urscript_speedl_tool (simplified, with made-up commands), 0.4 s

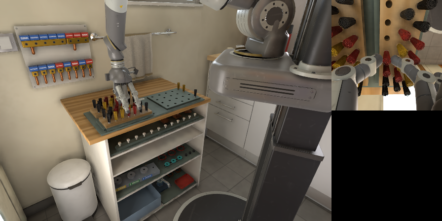R -209 400 877, 3 100 -4, 61 -5 -79, 14, tips 0 -20 176, 30 111 167, 0 18 179, -30 111 168. Base. Camera 485, 0 45 89, 100 -1 0

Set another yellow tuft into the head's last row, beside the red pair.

speedl(in_tool([0.019, 0.000, -0.049, 0.00, 0.00, 0.00]), a=5)
rq_move(214)
set_thumb([0.000, -0.009, 0.000])
set_index([0.000, 0.017, -0.012])
set_middle([0.000, 0.012, 0.001])
set_ring([0.000, 0.010, -0.009])
set_base([0.000, 0.000, 0.000])
